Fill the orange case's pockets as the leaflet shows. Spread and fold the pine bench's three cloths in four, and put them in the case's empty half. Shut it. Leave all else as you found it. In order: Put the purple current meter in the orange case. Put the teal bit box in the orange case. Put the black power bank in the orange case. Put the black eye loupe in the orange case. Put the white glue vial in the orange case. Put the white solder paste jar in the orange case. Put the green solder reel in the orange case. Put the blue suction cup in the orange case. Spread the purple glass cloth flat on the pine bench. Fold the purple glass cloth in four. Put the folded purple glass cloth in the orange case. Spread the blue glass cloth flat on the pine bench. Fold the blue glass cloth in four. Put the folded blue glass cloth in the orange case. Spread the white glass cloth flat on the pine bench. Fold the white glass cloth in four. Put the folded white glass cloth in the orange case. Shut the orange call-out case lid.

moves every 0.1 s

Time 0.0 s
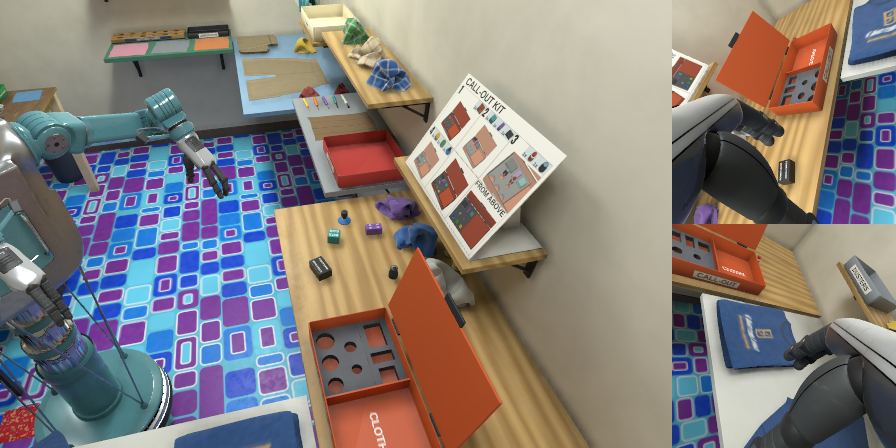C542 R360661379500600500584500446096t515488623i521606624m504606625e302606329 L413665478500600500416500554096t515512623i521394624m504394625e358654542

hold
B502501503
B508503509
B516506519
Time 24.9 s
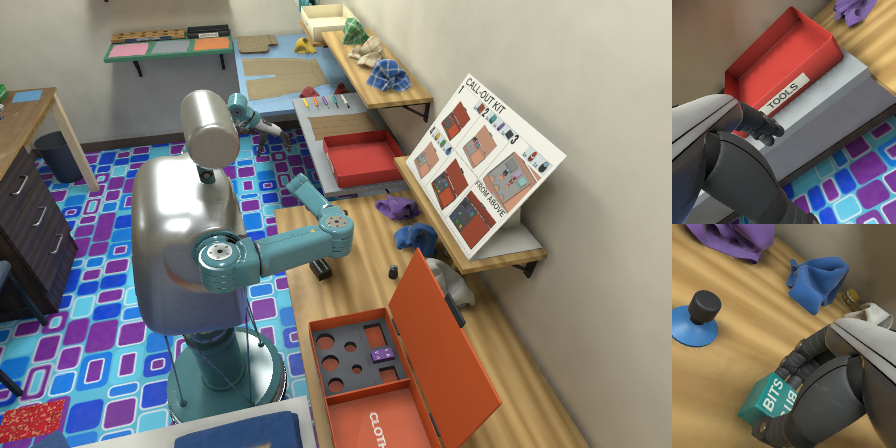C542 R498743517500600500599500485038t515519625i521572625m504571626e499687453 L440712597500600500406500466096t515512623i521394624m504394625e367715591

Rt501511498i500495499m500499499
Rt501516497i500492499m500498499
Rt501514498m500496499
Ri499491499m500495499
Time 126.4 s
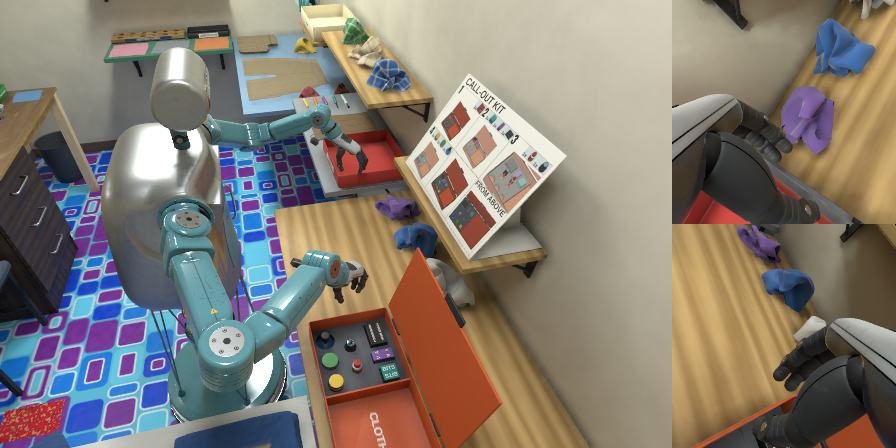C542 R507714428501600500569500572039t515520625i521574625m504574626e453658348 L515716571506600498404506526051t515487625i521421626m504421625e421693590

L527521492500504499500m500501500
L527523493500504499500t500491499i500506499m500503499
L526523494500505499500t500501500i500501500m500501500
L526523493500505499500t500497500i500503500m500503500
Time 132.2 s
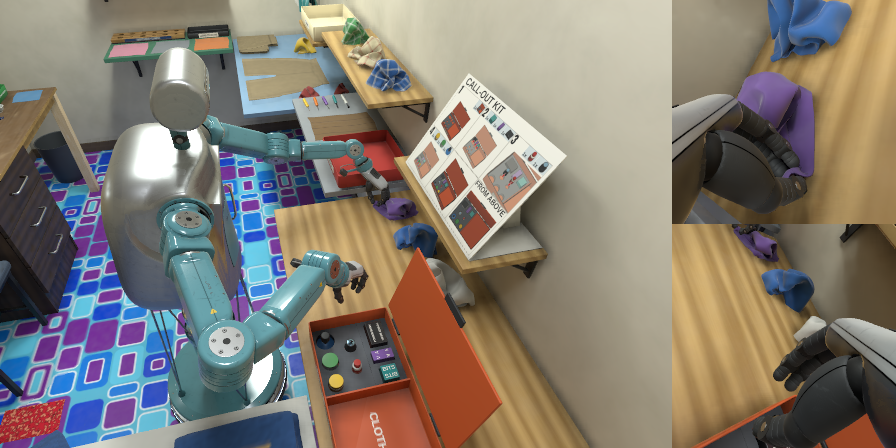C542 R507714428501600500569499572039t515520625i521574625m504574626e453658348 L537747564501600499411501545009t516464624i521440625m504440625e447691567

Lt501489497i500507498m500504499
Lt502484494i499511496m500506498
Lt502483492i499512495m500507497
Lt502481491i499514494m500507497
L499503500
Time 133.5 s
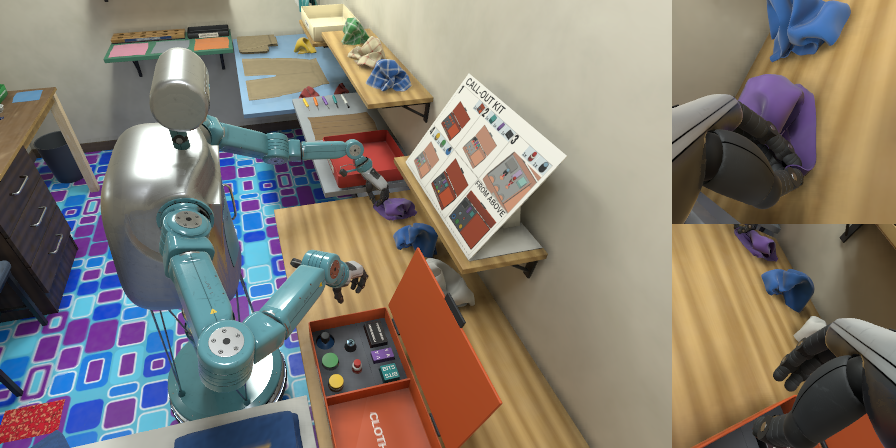C542 R507714428501600500569499572039t515520625i521574625m504574626e453658348 L537747564501600499411501545000t516457622i521444624m504447623e447691567

L500504501
hold
Li501516493
hold
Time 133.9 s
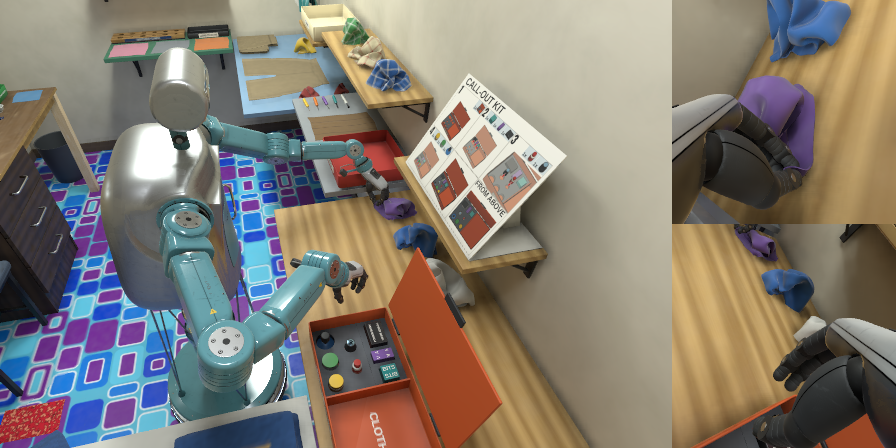C542 R507714428501600500569499572039t515520625i521574625m504574626e453658348 L537747564501600499411501545000t515457622i519444624m503448623e447691567

L499499500
L497498499
L494492499t502479490
L492483499i498517493
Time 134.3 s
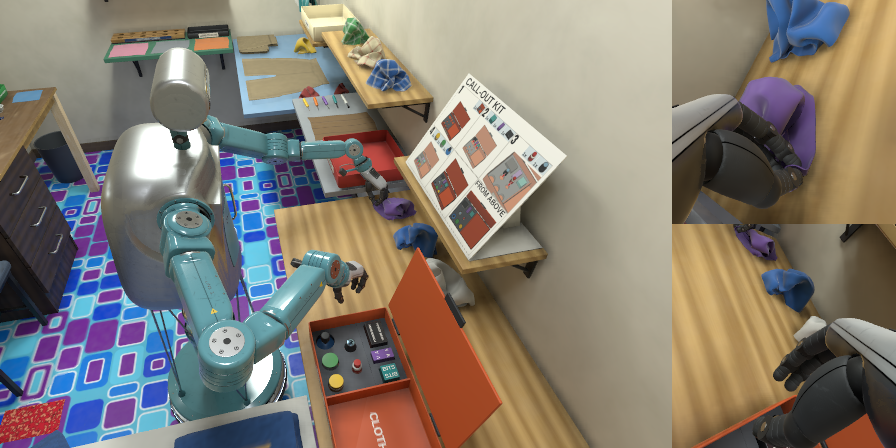C542 R507714428501600500569500572039t515520625i521574625m504574626e453658348 L536746564500600500411500545000t516456622i522444624m504448624e445692568

L490477497t502479490
L488475496
L486473495500499500500m501506497
L483469492499497499500t503478490
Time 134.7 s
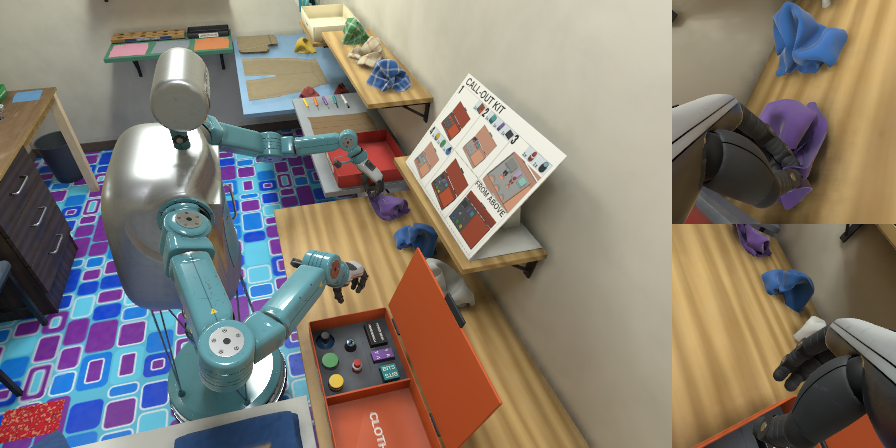C542 R507714428501600500569499572039t515520625i521574625m504574626e453658348 L531736562501600500410501544000t515456622i519444625m504448624e440694574

L480466489499495498500
L477464487499494497500
L476464486498493497500i500518492
L476463485498493497500m501507497
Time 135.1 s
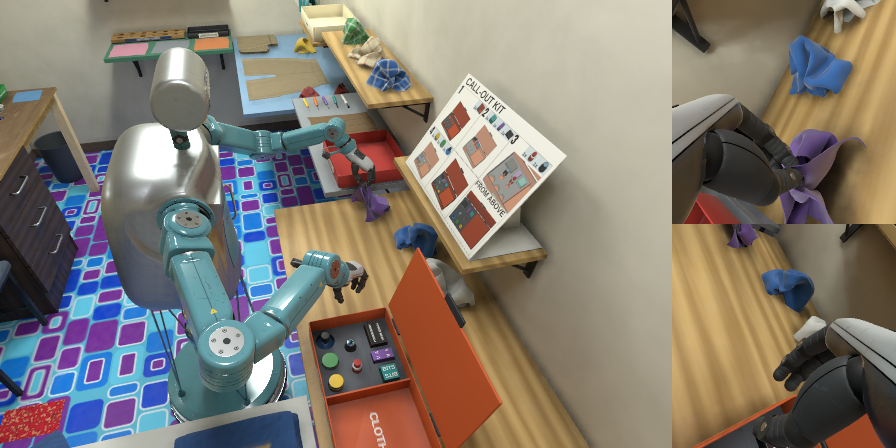C542 R507714428501600500569499572039t515520625i521574625m504574626e453658348 L522721557505600499407505536000t515456622i518444625m504448624e431696581

L477463485498493497500t504478489
L478463485499493496500
L479463485499493496500
L480462485499492497500
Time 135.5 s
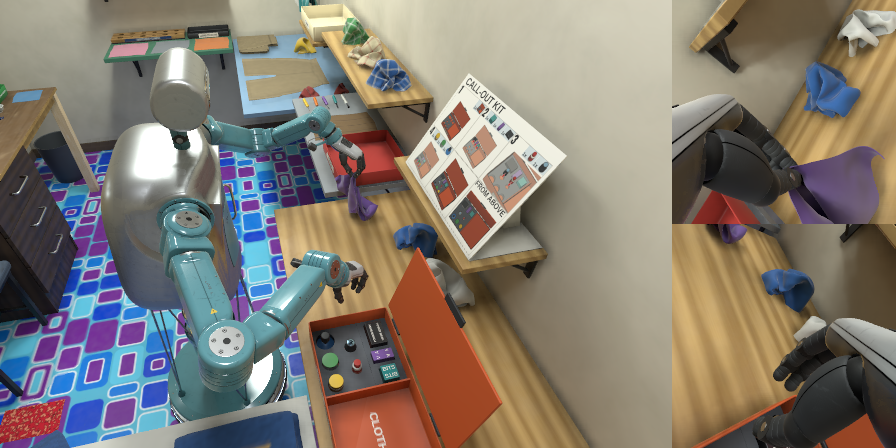C542 R507714428501600500569499572039t515520625i521574625m504574626e453658348 L513705551511599498404511526000t514456622i517444625m504448624e427695584

L481461485498493497500
L483460484499494496500
L485459484499495495500
L487459484499495495500
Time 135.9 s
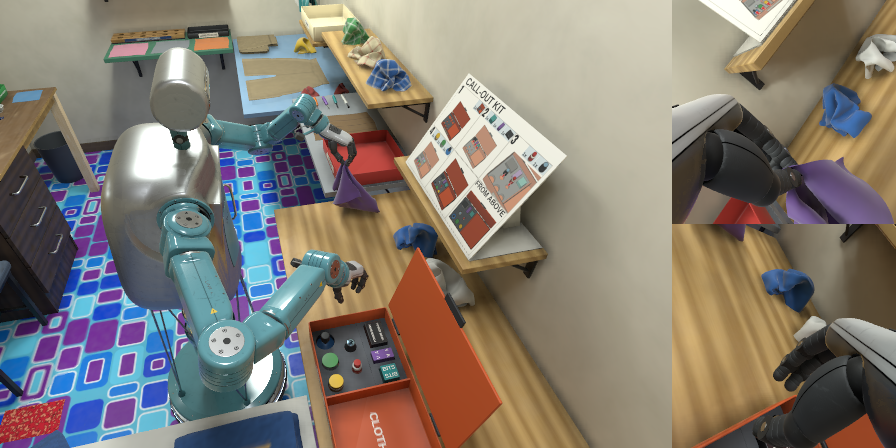C542 R507714428501600500569500572039t515520625i521574625m504574626e453658348 L506689545518598498403518517000t515456623i517444625m504448624e430692585

L488459485499495495500
L489459484500495495500
L489458484500496495500e519469503
L489458484500496495500e515457511
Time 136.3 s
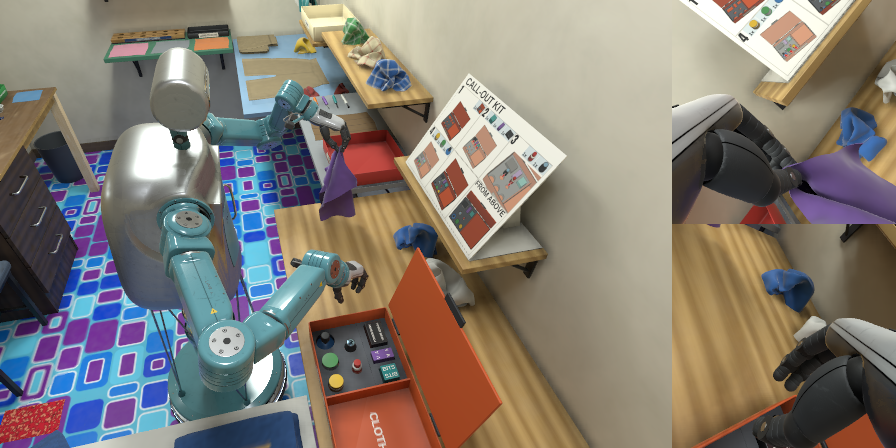C542 R507714428501600500569500572039t515520625i521574625m504574626e453658348 L501671538526597499404526510000t515456623i517444625m504449624e439683584

L489458485499495495500e512450513
L489459484499495494500e510449509
L490461485499495495500e508450506
L490465486499496496500e506454502
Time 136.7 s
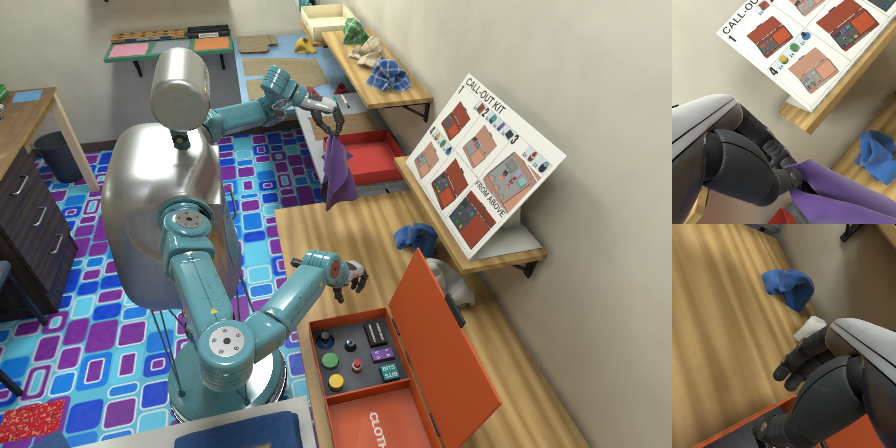C542 R507714428501600500569499572039t515520625i521574625m504574626e453658348 L497654532533594500406533503000t515456622i517444625m504449624e443662588

L492472490499497497500e503463501
L495481493500498497500e501475500
L498490497e500487500
L499496498e499494501
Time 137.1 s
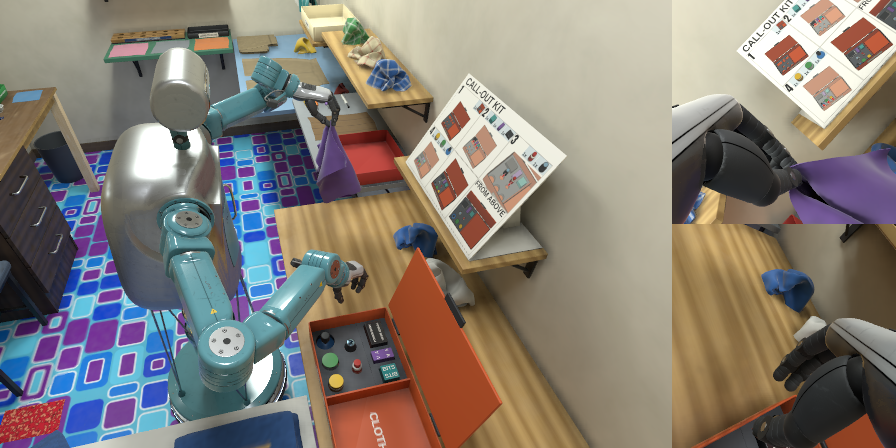C542 R507714428501600500569499572039t515520625i521574625m504574626e453658348 L495645529537593501407537499000t515456622i517444625m504449624e444651588

Le499499501
hold
hold
hold
